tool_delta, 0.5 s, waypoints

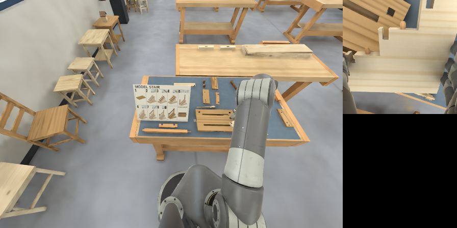R 549 762 497, 1 100 0, 92 -1 38, 152, tips 0 -97 173, 30 85 178, 0 86 178, -30 86 178. Base. Camera 869, 0 84 54, 100 0 0

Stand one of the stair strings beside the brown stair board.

R503495498500511500493t500537511i500481504m500480505r500482505 B500500500
